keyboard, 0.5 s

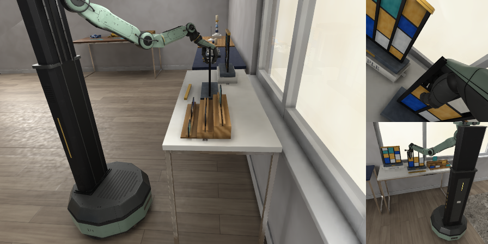R 175 377 1650, 8 100 -1, 99 -8 -7, 19, tips 20 37 149, 27 74 150, 5 75 150, -16 75 146. Base. Camera 1381, -2 46 89, 100 5 0

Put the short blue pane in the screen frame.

> a9 r33 w1 thumb 0 1 0
